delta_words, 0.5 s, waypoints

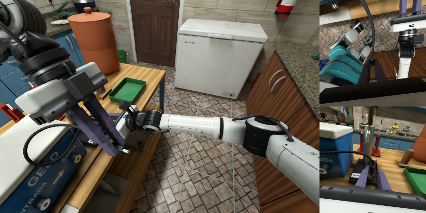R -248 444 373, -88 36 31, 34 0 94, 30. L -98 271 159, 42 87 -26, 35 10 93, 17. Base. Head -5 44. Camera 526, 0 70 72, 100 0 0

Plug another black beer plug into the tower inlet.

R right 31 up 16 near 11 L right 1 down 3 tipaway 0 close 17 B500500500 E501500
